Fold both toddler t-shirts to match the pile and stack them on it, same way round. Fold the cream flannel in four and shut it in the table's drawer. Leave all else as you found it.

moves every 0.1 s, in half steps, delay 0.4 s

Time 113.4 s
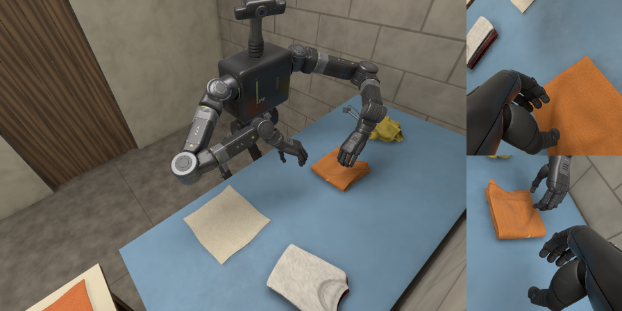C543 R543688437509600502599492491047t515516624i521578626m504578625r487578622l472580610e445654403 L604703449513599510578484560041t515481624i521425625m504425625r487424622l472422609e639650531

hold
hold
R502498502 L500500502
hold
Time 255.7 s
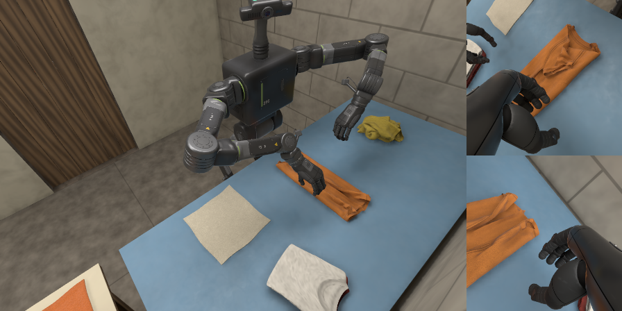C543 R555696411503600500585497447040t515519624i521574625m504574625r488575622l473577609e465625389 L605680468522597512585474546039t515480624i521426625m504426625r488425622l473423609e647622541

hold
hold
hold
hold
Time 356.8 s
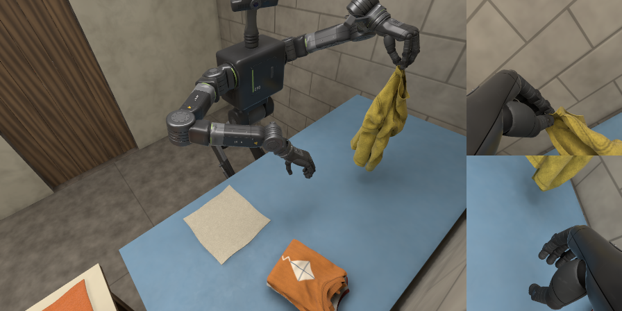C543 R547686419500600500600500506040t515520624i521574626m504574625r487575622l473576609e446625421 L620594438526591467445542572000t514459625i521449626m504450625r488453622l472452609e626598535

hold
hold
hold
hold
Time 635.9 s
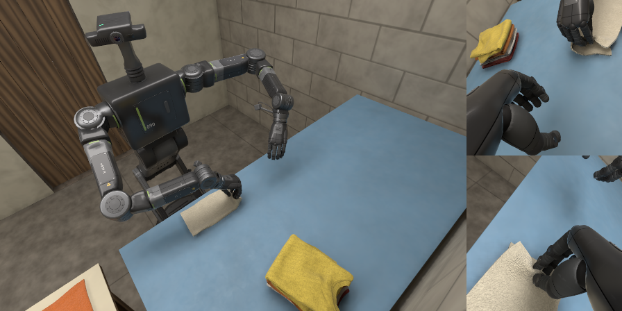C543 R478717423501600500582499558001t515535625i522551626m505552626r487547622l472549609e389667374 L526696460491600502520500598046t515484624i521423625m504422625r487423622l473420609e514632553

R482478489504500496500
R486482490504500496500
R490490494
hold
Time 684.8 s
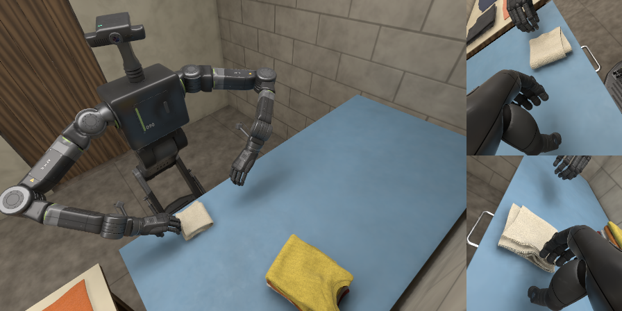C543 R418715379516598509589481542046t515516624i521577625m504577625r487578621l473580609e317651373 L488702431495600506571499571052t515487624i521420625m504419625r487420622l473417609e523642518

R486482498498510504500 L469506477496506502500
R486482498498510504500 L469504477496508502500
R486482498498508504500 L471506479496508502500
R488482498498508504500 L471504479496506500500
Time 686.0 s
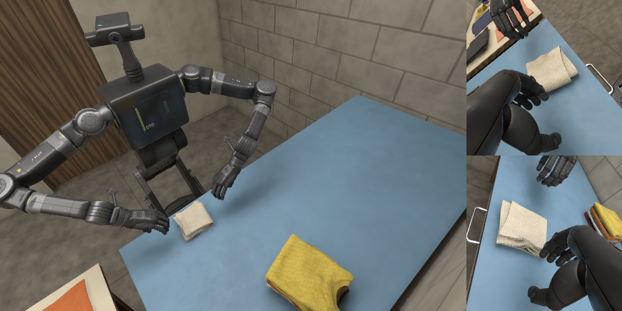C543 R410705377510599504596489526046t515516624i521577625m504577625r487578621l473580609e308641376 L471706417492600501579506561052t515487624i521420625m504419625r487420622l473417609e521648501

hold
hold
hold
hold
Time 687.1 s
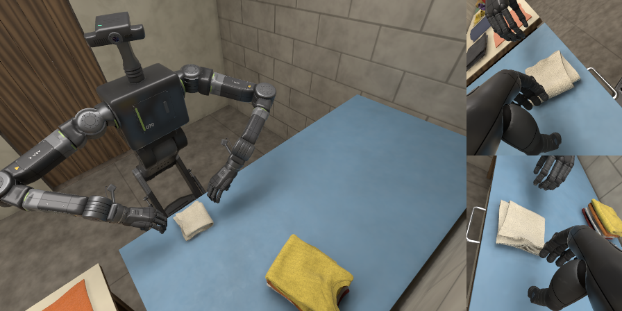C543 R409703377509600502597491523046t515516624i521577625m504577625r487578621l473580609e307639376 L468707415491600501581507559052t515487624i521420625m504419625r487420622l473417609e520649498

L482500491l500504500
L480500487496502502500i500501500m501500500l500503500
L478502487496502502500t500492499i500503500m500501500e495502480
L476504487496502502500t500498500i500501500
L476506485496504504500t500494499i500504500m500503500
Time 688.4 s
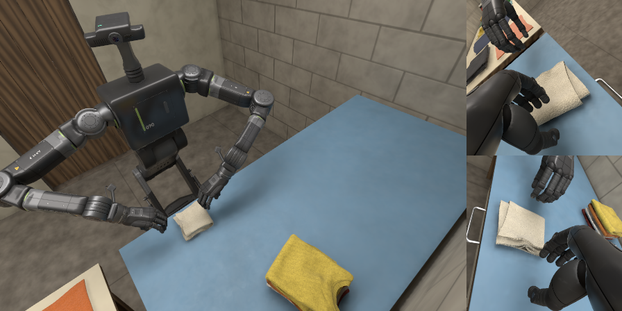C543 R409703377509600502597491523046t515516624i521577625m504577625r487578621l473580609e307639376 L457710408487599494583514554041t515481624i521425625m504425625r487425622l472422609e517654490

L488520494494504504500
L490520496496504504500
L490522498496504504500
L492522498
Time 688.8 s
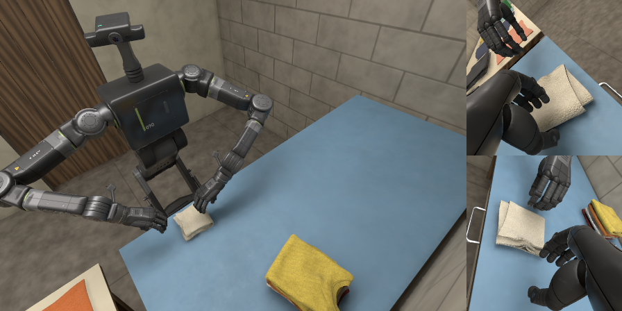C543 R409703377509600502597491523046t515516624i521577625m504577625r487578621l473580609e307639376 L453714405484598491584518551041t515482624i521425625m504425625r487425622l472422609e515658488

L494522498498502504500
L496518498498502504500
L498514500e494508498
L498508502e498500498
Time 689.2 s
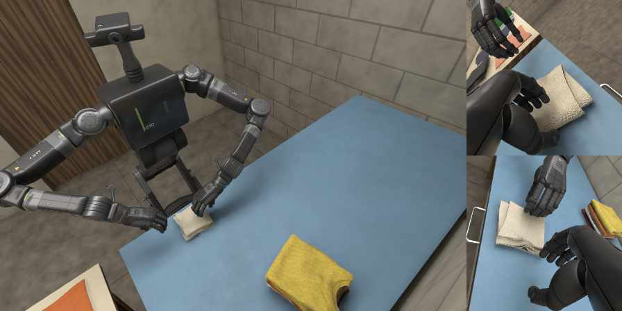C543 R409703377509600502597491523046t515516624i521577625m504577625r487578621l473580609e307639376 L450718404481598489585522549041t515482624i521425625m504425625r487425622l472422609e512663488

L500502502e500498498
hold
hold
hold
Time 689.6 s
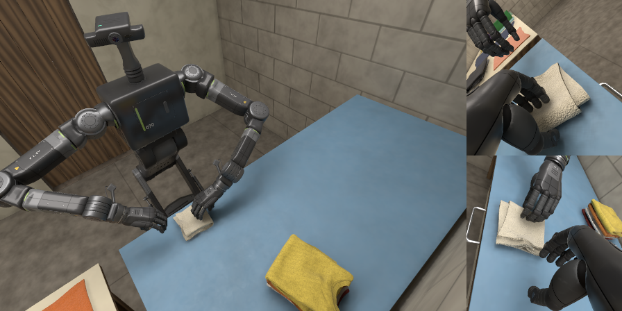C543 R409703377509600502597491523046t515516624i521577625m504577625r487578621l473580609e307639376 L449722404479597488585524548041t515482624i521425625m504425625r487425622l472422609e511665488

hold
L500502502
L500504500
L498504500
L498502500
L500504502
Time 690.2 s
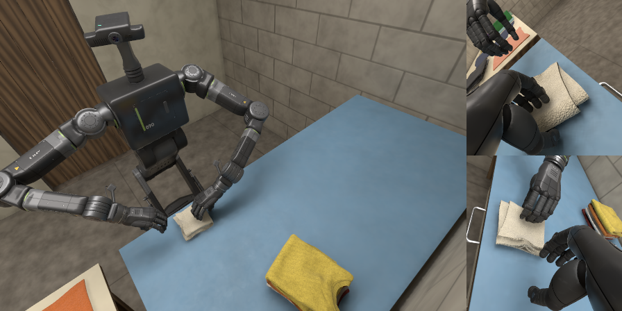C543 R409703377509600502597491523046t515516624i521577625m504577625r487578621l473580609e307639376 L449722404479597488585524548041t515482624i521425625m504425625r487425622l472422609e511665488

L500504502
L500504502
Li500500501m500500501
L500504502t500500501
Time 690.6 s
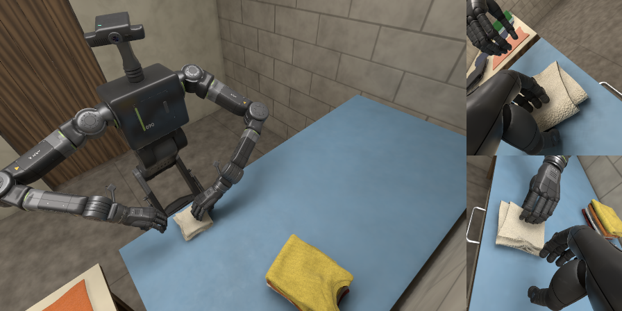C543 R409703377509600502597491523046t515516624i521577625m504577625r487578621l473580609e307639376 L449723404479597488585524548041t515482624i521425625m504425625r487425622l472422609e511665487

Lm500499501
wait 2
Lt500497500i500504500m500503500r500503500l500502500
L498504502498502504500t500494500i500507500m500506500r500506500l500504500
L498504500496502506500l500504500
L498502500496500506500t500495500i500507500m500506500r500506500l500504500
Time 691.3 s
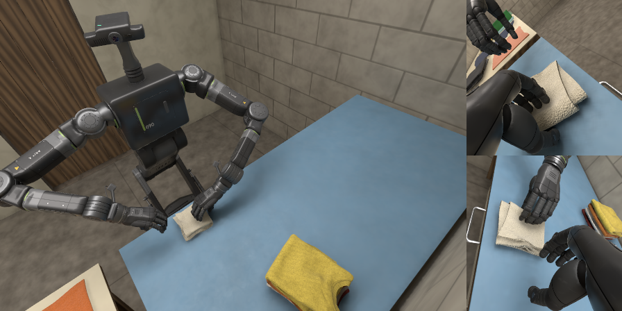C543 R409703377509600502597491523046t515516624i521577625m504577625r487578621l473580609e307639376 L449723404479597488585524548041t515481625i521425626m504425626r487425622l472422609e511665487

L498502502496500508500t500495500i500508500m500506500r500506500l500505500
L498502502494500510500t500495500i500508500m500506500r500506500l500505500
L498504500494500510500t500495499i500509499m500506499r500506500l500505500
L498504500494500510500t500495500i500509499m500506500r500506500l500505500
L496502500494500510500t500495500i500509499m500506500r500506500l500505500
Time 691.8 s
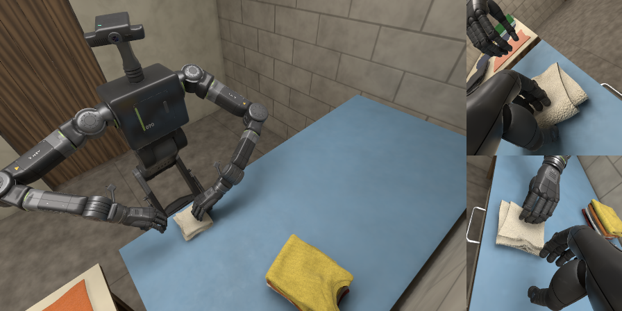C543 R409703377509600502597491523046t515516624i521577625m504577625r487578621l473580609e307639376 L448723403475596486584528546027t515475625i521433626m504432626r487433622l472428609e510667488

L496502500494500510500i500508499m500506500r500506499l500506500
L496504500494500510500t500493499i500508499m500507499r501507499l500506500
L498504500494500510500t500497499i500508499m500507499r501506500l500506500
L498504500494500508500i500509498m500507499r500505500l500506500
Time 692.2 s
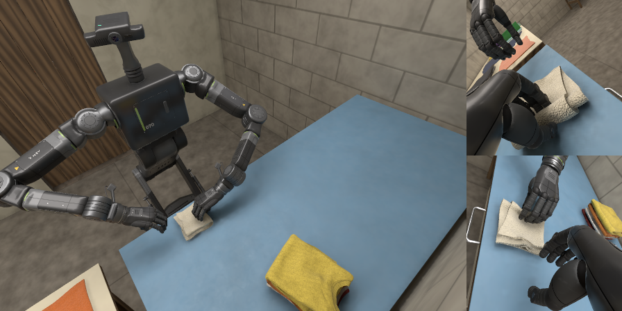C543 R409703377509600502597491523046t515516624i521577625m504577625r487578621l473580609e307639376 L447723403469594483582535545016t515471625i521440626m504438626r487439622l472434609e508671490

L498504500496500506500i500503498m500507499r500505500l500506500
L498504500496500506500m500507499r500506499l501506500
Li499501499m500507499r500506500l501506500
Lt500494499i499504499m501503498l501505500
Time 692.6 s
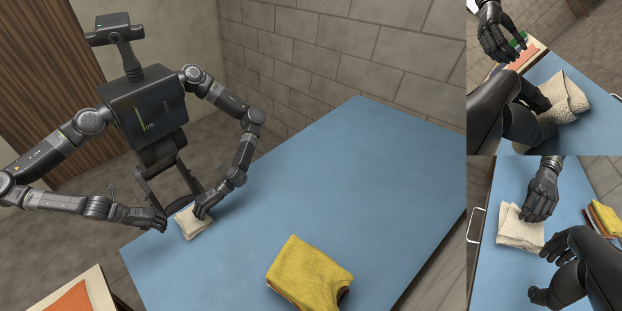C543 R409703377509600502597491523046t515516624i521577625m504577625r487578621l473580609e307639376 L446723402463591479579543544011t516471625i522445627m504444626r488446622l472441609e506675492

Lt500487497i499509498m501504497
Lt501480494i499512496m501506496
Lt501479493i499513495
Lt501479494m501507497
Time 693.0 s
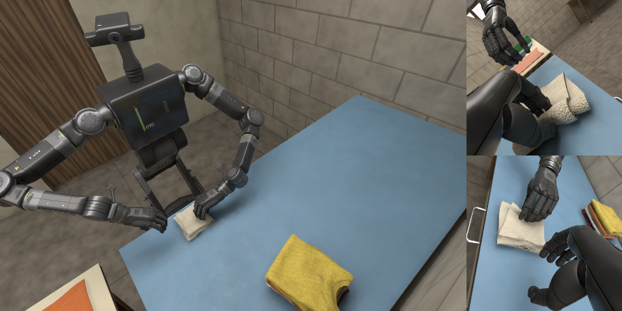C543 R409703377509600502597491523046t515516624i521577625m504577625r487578621l473580609e307639376 L446723402460589477578546543010t516472625i521445626m503448627r487451622l472449610e506676493

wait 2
L500504502m500508497
hold
Lt501479493i499513495
Lm501508496
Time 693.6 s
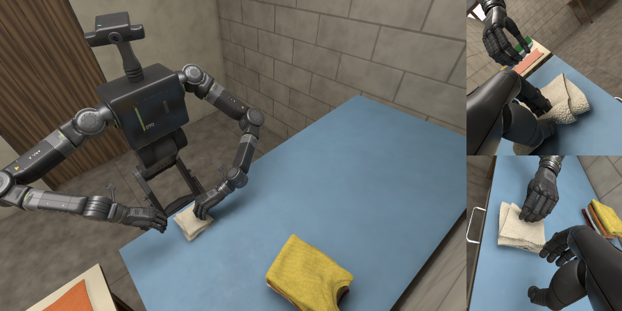C543 R409703377509600502597491523046t515516624i521577625m504577625r487578621l473580609e307639376 L446723402460589477578546543006t515469625i522447626m503447627r487452623l473451610e506676493

hold
L500498500
L500494502
L498488500502502498500
L498484500
L496476498502500498500
L496472500502500498500
L496468498502500498500
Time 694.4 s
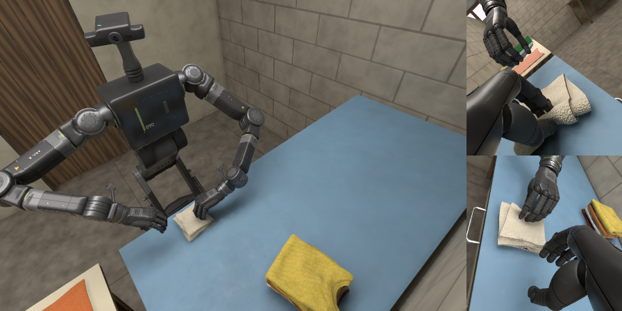C543 R409703377509600502597491523046t515516624i521577625m504577625r487578621l473580609e307639376 L446722402460589477578546543006t516469625i523448626m504448627r487453623l473451610e506675493

L496468498502500498500
L496472498502500496500
L498472498
L498476500502500498500
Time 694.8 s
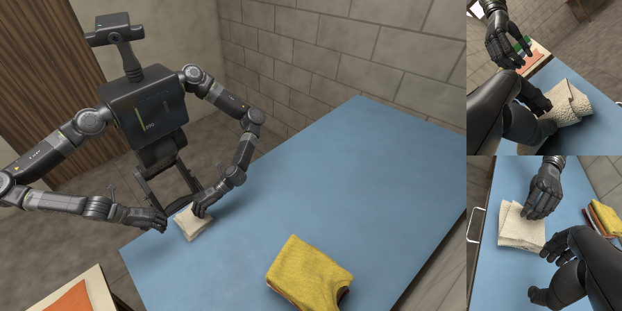C543 R409703377509600502597491523046t515516624i521577625m504577625r487578621l473580609e307639376 L445718401462590479579544543006t516469625i523448626m504448626r487453622l473451610e508672491

L498480500
L498486500
hold
L500494500500500500500
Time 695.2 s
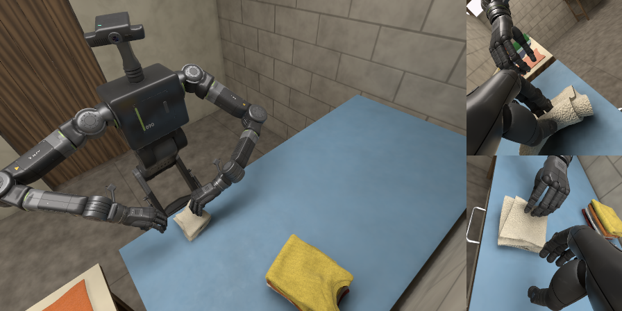C543 R409703377509600502597491523046t515516624i521577625m504577625r487578621l473580609e307639376 L444712400464591480580542544006t516469625i523448626m504448626r487453622l473451610e509669490

hold
L500498502
L502498502
L498488500500498498500e508484494
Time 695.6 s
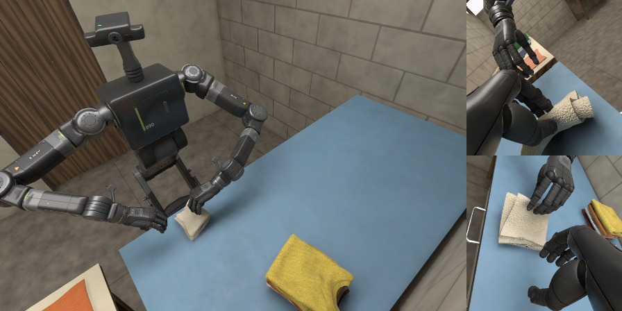C543 R409703377509600502597491523046t515516624i521577625m504577625r487578621l473580609e307639376 L444710400464591481580541544006t516469625i523448626m504448626r487453622l473451610e510668489

L496474498502498496500
L494462496502496496500
L494456496504496494500
L494450494504494494500
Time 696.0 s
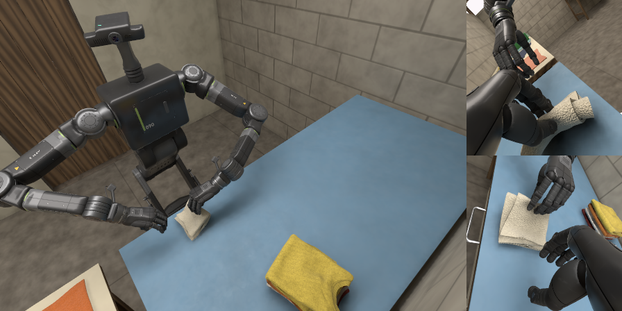C543 R409703377509600502597491523046t515516624i521577625m504577625r487578621l473580609e307639376 L444710400464591481580541544006t516469625i523448626m504448626r487453622l473451610e510667489

L496446496504494494500
L500444498502494494500
L504440500502494494500
L508436500502494496500e514450492
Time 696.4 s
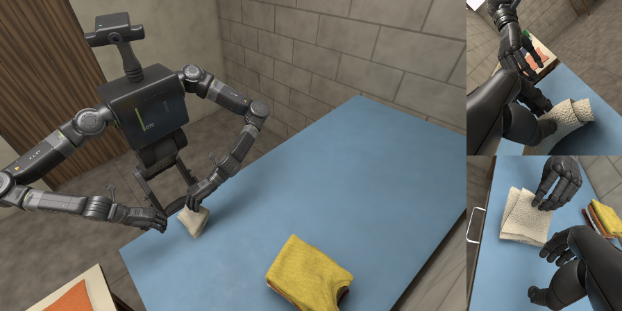C543 R409703377509600502597491523046t515516624i521577625m504577625r487578621l473580609e307639376 L442703399468593482580537547006t516469625i523448626m504448626r487453622l473451610e513660486

L512436502504494496500
L518438503504494496500
L522438507502494496500
L528440509502494498500
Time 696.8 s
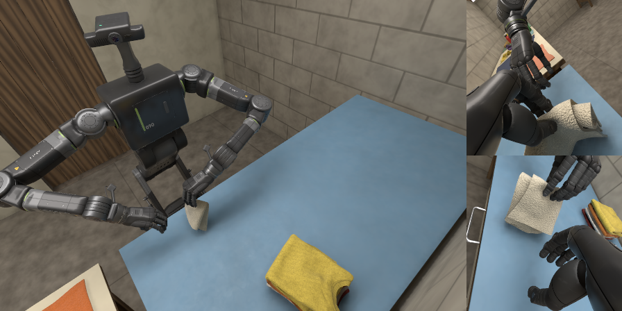C543 R409703377509600502597491523046t515516624i521577625m504577625r487578621l473580609e307639376 L443692398473594482579533551006t515469625i523448626m504448626r487453622l473451610e515652484

L530442511502494498500
L532446511504494496500
L532448511502494496500e510460514
L534454511502496498500
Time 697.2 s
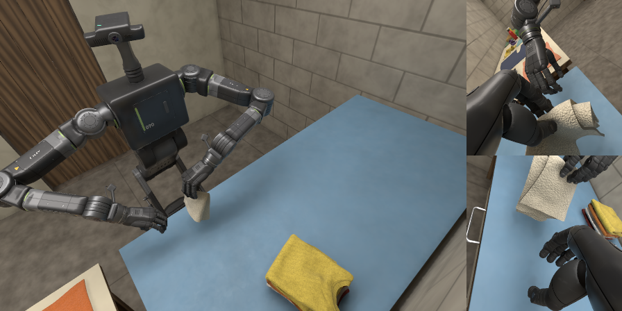C543 R409703377509600502597491523046t515516624i521577625m504577625r487578621l473580609e307639376 L447678399476596483578530556006t515469625i523448626m504448626r487453622l473451610e518644485

L534460513502496498500
L530466511502496498500
L526472511502496498500
L516484508
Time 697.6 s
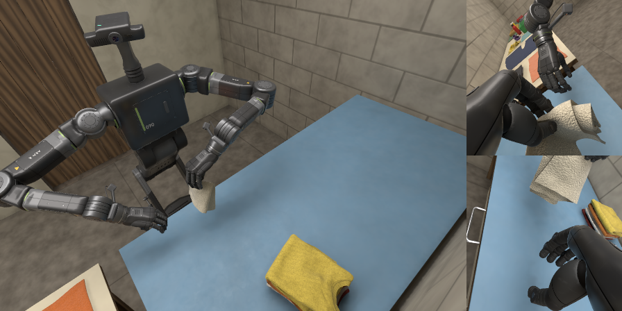C543 R409703377509600502597491523046t515516624i521577625m504577625r487578621l473580609e307639376 L453669400479596483576527559006t515469625i523448626m504448626r487453622l473451610e520637489

hold
hold
L500498502
hold
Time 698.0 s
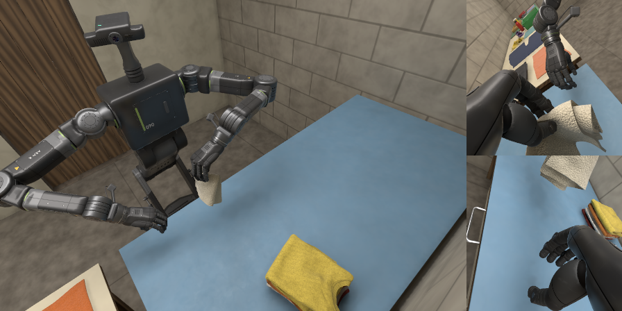C543 R409703377509600502597491523046t515516624i521577625m504577625r487578621l473580609e307639376 L458663402480597484575526561006t515469625i523449626m504448626r487453622l473451610e522634492

hold
hold
hold
hold
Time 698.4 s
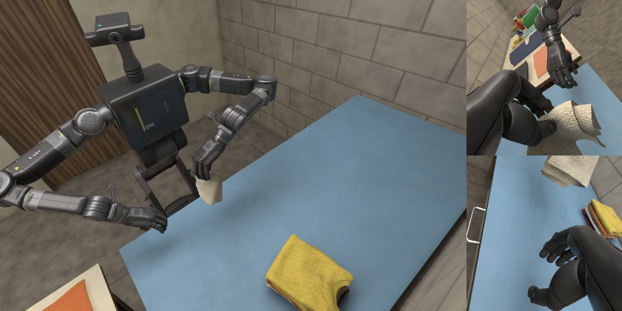C543 R409703377509600502597491523046t515516624i521577625m504577625r487578621l473580609e307639376 L459663402480597484575525561006t515469625i523449626m504448626r487453622l473451610e522634492

B497502500
B489505499
B478510497
B467515496
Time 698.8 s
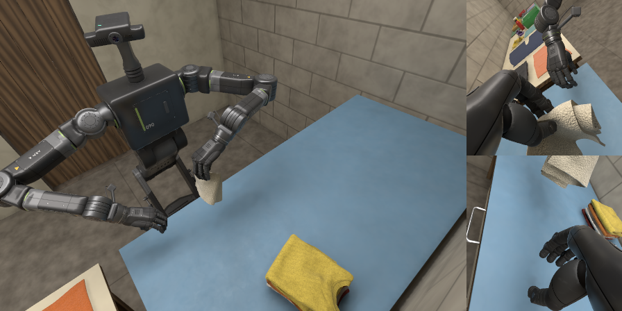C543 R409703377509600502597491523046t515516624i521577625m504577625r487578621l473580609e307639376 L459663402480597484575525561006t515469625i523449626m504448626r487453622l473451610e522634492

R496494512 B459519495
B451523495
B446526494
B441528494
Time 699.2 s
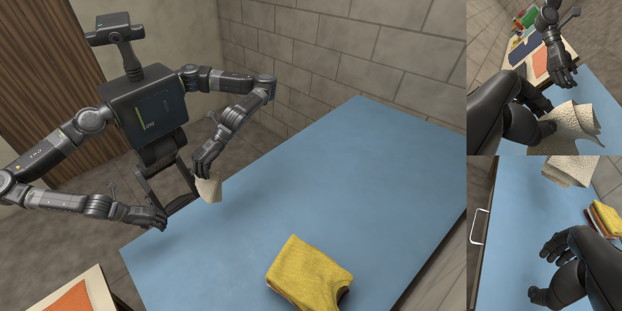C543 R407704383509600503597491523046t515516624i521577625m504577625r487578621l473580609e304639386 L457664408480597485575525561006t515469625i523449626m504448626r487453622l473451610e519634500

B440528493
B440528493
B442527493
B446525494
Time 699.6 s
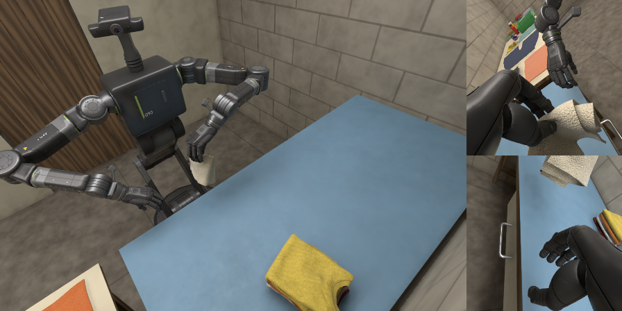C543 R398703407509600502597491521046t515516624i521577625m504577625r487578621l473580609e296639412 L449663431480597484576525560006t515469625i523449626m504448626r487453622l473451610e513634522

B451523495
B458520495
B467516496
B476511497
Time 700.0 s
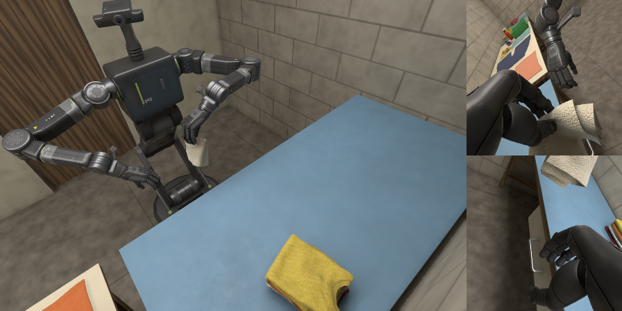C543 R389703434509600502598491519046t515516624i521577625m504577625r487578621l473580609e287639440 L440663457480597485577525558006t515469625i523449626m504448626r487453622l473451610e506634546

B486506499
hold
hold
hold
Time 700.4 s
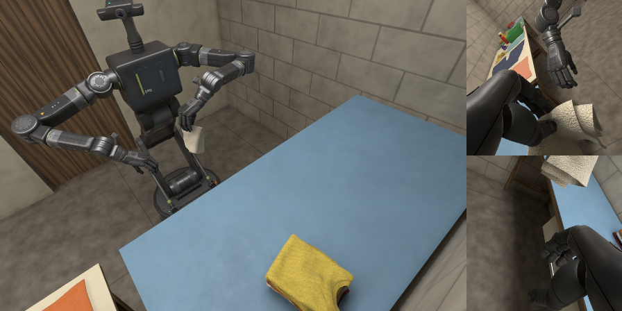C543 R383703453509600501598491518046t515516624i521577625m504577625r487578621l473580609e282639458 L434663475480597485578526557006t515469625i523449626m504448626r487453622l473451610e502634561

hold
hold
hold
hold
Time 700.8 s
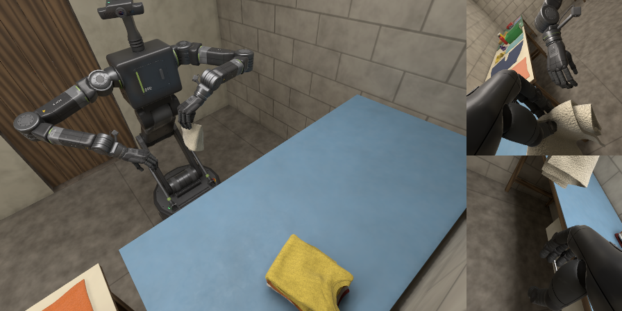C543 R383703454509600502598491518046t515516624i521577625m504577625r487578621l473580609e281639459 L434663476479597485578525557006t515469625i523449626m504448626r487453622l473451610e502634562

hold
hold
hold
R500502502 L502502502e498516496
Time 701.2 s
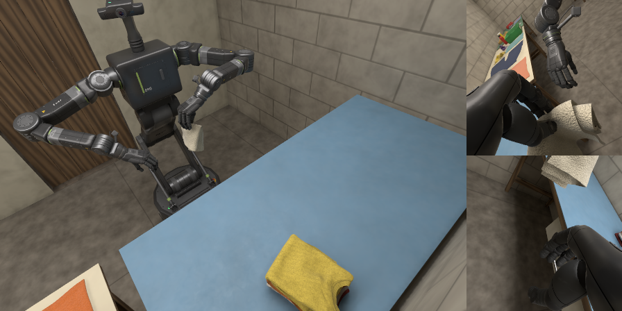C543 R383703454509600502598491518046t515516624i521577625m504577625r487578621l473580609e281639459 L434663476479597485578525557006t515469625i523449626m504448626r487453622l473451610e502634562

R500514502e500520500 L502514502e498546494
R500530502e500538500 L502530502e496578492
R502544502e500552500 L500546502e496594490
R502554502e502556498 L500554502e494598490
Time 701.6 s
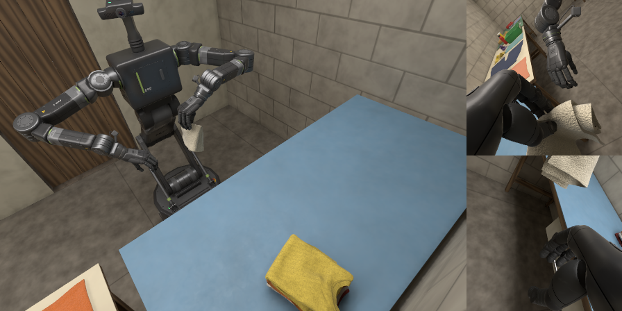C543 R383703454509600502598491518046t515516624i521577625m504577625r487578621l473580609e281639459 L434663476480597485578525557006t515469625i523449626m504448626r487453622l473451610e502635562

R502558502e502556498 L500560502e496594490
R500554502500500500500e502552496 L502554502e498586490
R500546502e500546496 L502548502502500500500e500576488
R500546502e502546496 L502548502e500574488
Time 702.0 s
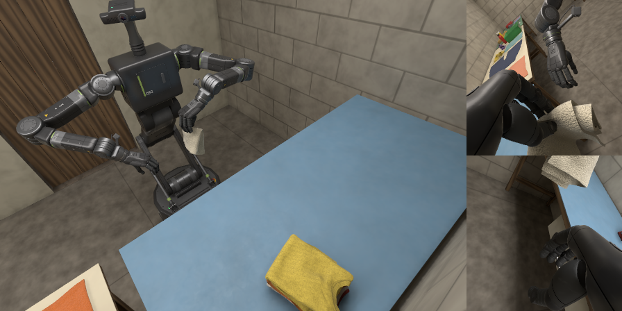C543 R383710454509600502598491518046t515516624i521577625m504577625r487578621l473580609e281648459 L434670476479597485578525557006t515469625i523449626m504448626r487453622l473451610e501652560

R502542502e502544496 L500544502e502568490
R502540502e502540494 L500540502e502564490
R500540502e502538494 L500540502e504564490
R500542502e502538494 L500542502e502568488
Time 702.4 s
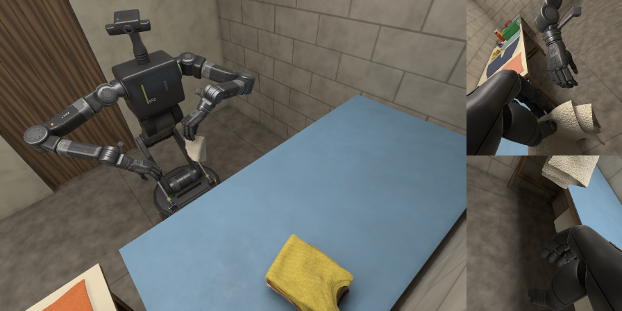C543 R383722454509600502598491518046t515516624i521577625m504577625r487578621l473580609e281658458 L434682476479597486578525557006t515469625i523449626m504448626r487453622l473451610e500668558

R500540502e502536494 L500538502e502568488
R500530502e502528494 L500530504498500500500e504562486
R500516502e500518494 L500516504e504550484
Le500530486
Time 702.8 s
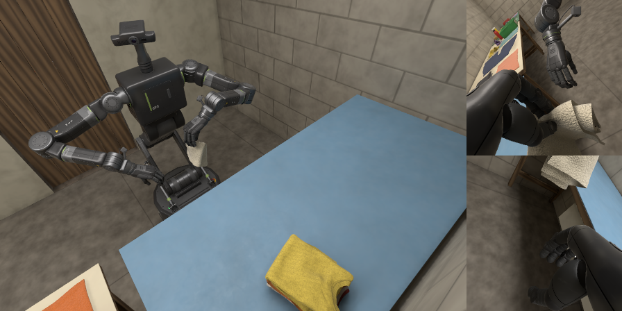C543 R383730454509600502598491518046t515516624i521577625m504577625r487578621l473580609e281666457 L434690476479597486578525557006t515469625i523449626m504448626r487453622l473451610e501681556

hold
L500496504
R500500504
hold
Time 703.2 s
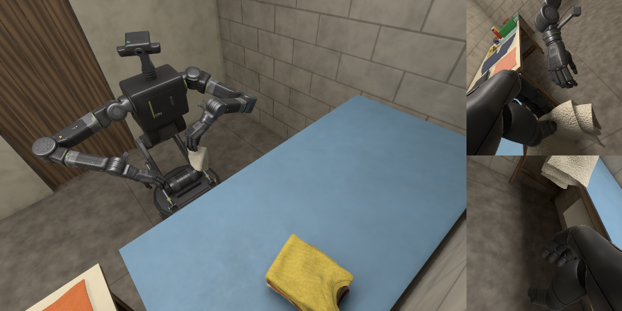C543 R383736454509600502598491518046t515516624i521577625m504577625r487578621l473580609e281669456 L434696476479597485578526557006t515469625i523449626m504448626r487453622l473451610e501691553

hold
hold
hold
hold
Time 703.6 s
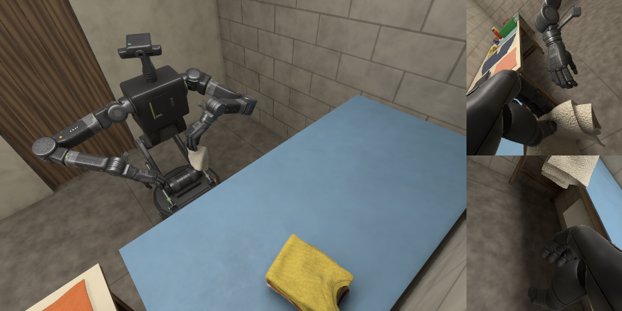C543 R383736454509600502598491518046t515516624i521577625m504577625r487578621l473580609e281669456 L434695476479597485578525557006t515469625i523449626m504448626r487453622l473451610e501691553

hold
hold
hold
hold
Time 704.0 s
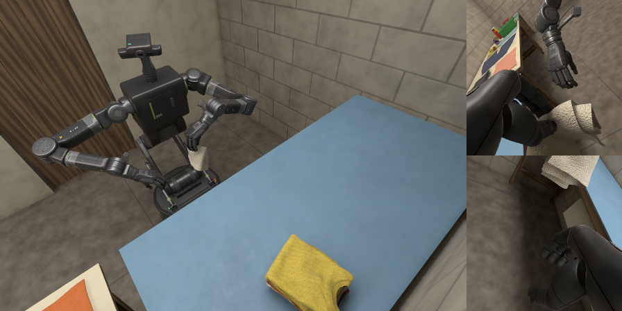C543 R383736454509600502598491518046t515516624i521577625m504577625r487578621l473580609e281669456 L434696476479597485578525557006t515469625i523449626m504448626r487453622l473451610e501691553

hold
hold
hold
hold
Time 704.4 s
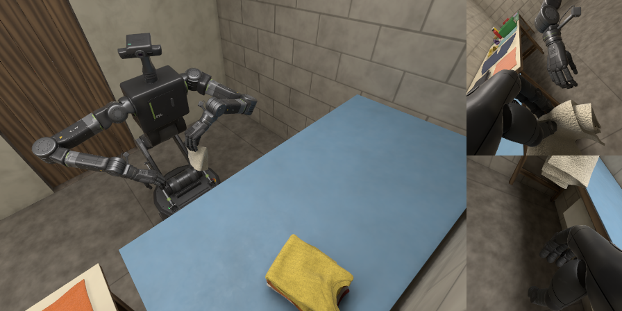C543 R383736454509600502598491518046t515516624i521577625m504577625r487578621l473580609e281669456 L434696476479597485578525557006t515469625i523449626m504448626r487453622l473451610e501691553

hold
hold
hold
hold
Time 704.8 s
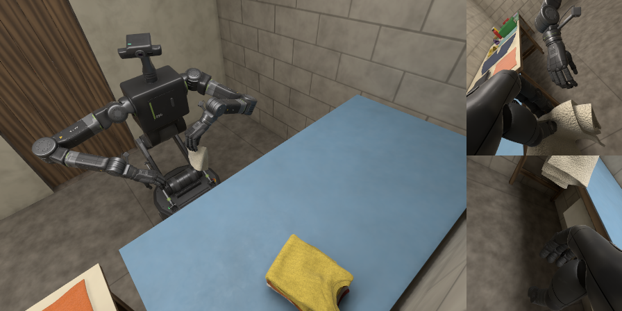C543 R383736454509600502598491518046t515516624i521577625m504577625r487578621l473580609e281669456 L434696476479597485578525557006t515469625i523449626m504448626r487453622l473451610e501691553

hold
hold
hold
hold
hold
